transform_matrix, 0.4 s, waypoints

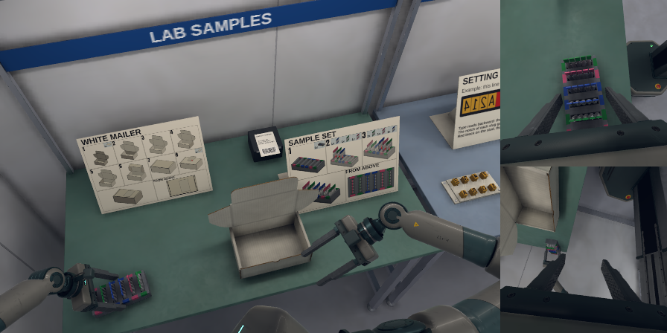R 374 -221 237, -13 82 -55, -99 -16 -1, 80. L 518 366 41, 7 -47 -88, -99 -16 0, 96. Base. Camera 13 33 1292, 57 -13 -81, -24 -97 -2
right matrix: 0.096 -0.987 -0.127 0.374 -0.543 -0.159 0.824 -0.221 -0.834 -0.010 -0.551 0.237; gripper: 0.080
left matrix: 0.142 -0.987 0.071 0.518 -0.870 -0.158 -0.467 0.366 0.472 0.005 -0.882 0.041; gripper: 0.096
base: 0.000 0.000 0.000

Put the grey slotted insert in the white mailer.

right matrix: 0.096 -0.987 -0.127 0.374 -0.543 -0.159 0.825 -0.221 -0.834 -0.010 -0.551 0.237
left matrix: 0.142 -0.987 0.074 0.519 -0.871 -0.161 -0.464 0.362 0.470 0.001 -0.883 0.028
